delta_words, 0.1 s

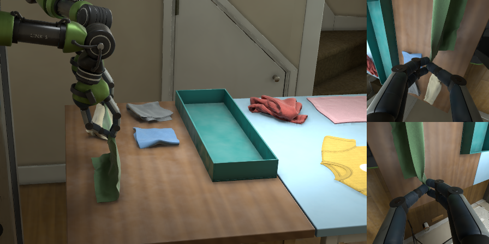R -164 597 1320, 39 92 7, 90 -39 17, 0, tips 0 -8 146, 12 5 147, -12 4 146. L -206 598 1542, 38 92 8, -90 39 -17, 0, tips 0 7 145, 12 -5 147, -12 -5 146. Base. Camera 788, 1 39 92, 100 -4 0

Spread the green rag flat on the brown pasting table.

R right 14 down 15 away 3 tipnear 1 tipleft 2t500516493i500488494m500490496 L right 14 down 15 away 2 tipnear 1 tipleft 2 open 1t500487494i500511495m500509496 B500500500
